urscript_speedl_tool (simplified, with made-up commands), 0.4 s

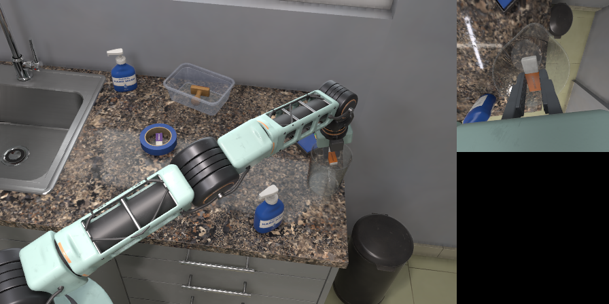R 301 928 818, 16 98 11, 98 -17 8, 19. Camera 1049, 2 75 67, 100 -2 0

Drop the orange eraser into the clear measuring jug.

speedl(in_tool([-0.008, -0.014, 0.087, 0.00, 0.00, 0.00]), a=5)
rq_move(148)
